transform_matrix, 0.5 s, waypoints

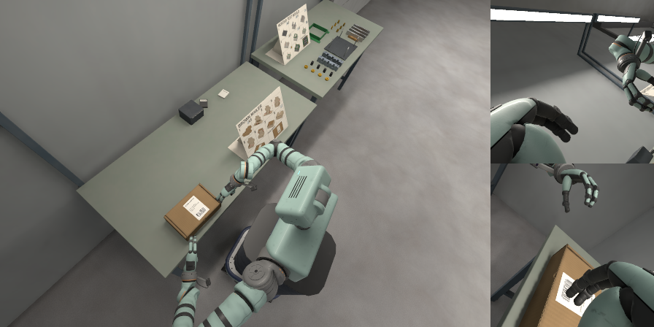R 354 -27 956, 4 1 -100, 41 91 2, 50, tips 13 8 104, 18 71 106, 4 71 105. L 357 229 966, 48 -74 -47, -26 39 -88, 50, tips 12 -8 104, 17 -70 105, 3 -71 105. Base. Camera 174 343 2045, 16 -47 -87, -86 -50 11
right matrix: -0.909 0.414 0.044 0.354 0.415 0.910 0.006 -0.027 -0.038 0.023 -0.999 0.956; gripper: 0.050; thumb: 0.013 0.008 0.104; index: 0.018 0.071 0.106; middle: 0.004 0.071 0.105
left matrix: -0.836 -0.258 0.485 0.357 -0.549 0.390 -0.739 0.229 0.001 -0.884 -0.467 0.966; gripper: 0.050; thumb: 0.012 -0.008 0.104; index: 0.017 -0.070 0.105; middle: 0.003 -0.071 0.105
base: 0.000 0.000 0.000

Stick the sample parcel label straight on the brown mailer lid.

right matrix: -0.910 0.413 0.034 0.345 0.413 0.911 -0.001 -0.039 -0.032 0.013 -0.999 0.962; gripper: 0.051
left matrix: -0.829 -0.262 0.493 0.356 -0.559 0.388 -0.733 0.228 0.001 -0.884 -0.468 0.966; thumb: 0.013 -0.008 0.104; index: 0.017 -0.071 0.105; middle: 0.004 -0.071 0.105
